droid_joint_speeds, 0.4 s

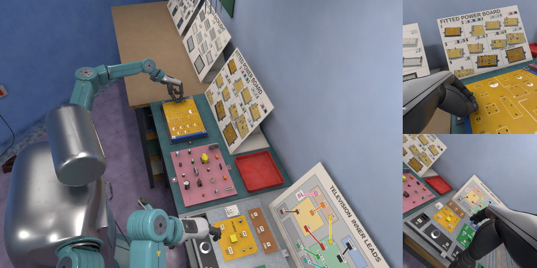R joints 137 65 -73 130 98 -102 65, 403 -252 1120, 0 0 -100, 100 0 0, 96, tips 15 -12 123, 21 106 124, 4 106 125. L joints 87 87 -80 75 128 -49 -11, 537 525 897, 9 -50 -86, -99 -12 -4, 0, tips 16 -38 124, 16 -56 126, 7 -44 66. Torso joints 195. Base. Camera 318 -536 1916, 20 61 -76, 96 -28 3

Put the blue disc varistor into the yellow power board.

[0.00, 0.00, 0.00, 0.00, 0.00, 0.00, 0.00, 0.00, 0.000, 0.000, 0.000, 0.000, 0.000, 0.000, 0.000, 0.000, 0.000, 0.00, 0.00, 0.00, 0.00, 0.00, 0.00, 0.00, 0.96, 0.000, 0.010, 0.000, -0.003, -0.015, 0.000, 0.000, 0.000, 0.004, 0.000, 0.000, 0.000, 0.000]
